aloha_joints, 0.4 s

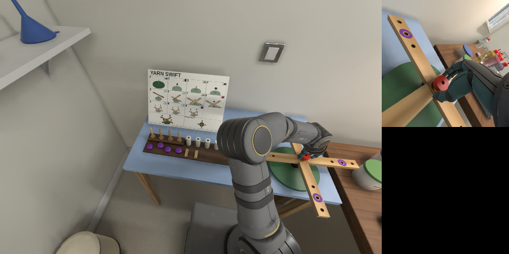R joints -42 43 -82 120 46 27 5, 413 -246 116, 0 1 -100, 37 -93 -1, 41, tips 13 12 105, 18 66 105, 3 67 105. Torso joints 515. Base. Camera 16 172 683, 64 11 -76, 17 -99 0
[-0.726, 0.749, -1.437, 2.099, 0.799, 0.476, 0.092, 0.51, 0.013, 0.012, 0.105, 0.018, 0.066, 0.105, 0.003, 0.067, 0.105, 0.515, 0.000, 0.000, 0.000]

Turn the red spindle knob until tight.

[-0.055, 0.231, -0.794, 2.137, 0.972, 0.347, -1.051, 0.52, 0.013, 0.012, 0.105, 0.018, 0.066, 0.105, 0.003, 0.067, 0.105, 0.514, 0.000, 0.000, 0.000]
